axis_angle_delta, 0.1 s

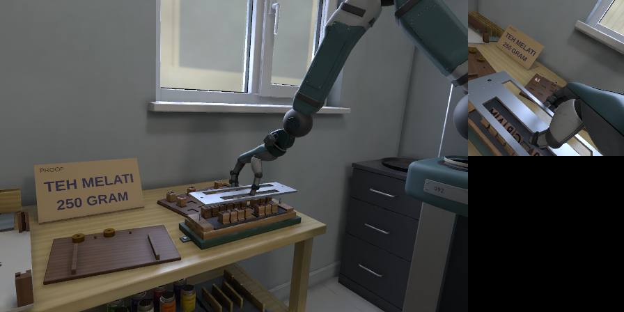R 314 -445 105, 25 3 -97, 15 -99 1, 55, tips 15 12 125, 21 83 125, 4 81 125. Base. Camera 813 213 365, -56 -80 -20, -82 56 5

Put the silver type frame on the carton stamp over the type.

position: 0.0 0.0 -0.1; rotation: 0.29 0.51 -0.81 0.2; gripper: 4.1; thumb: 0.2 2.8 -0.5; index: -0.1 -2.0 -0.3; middle: 0.0 -0.7 -0.2
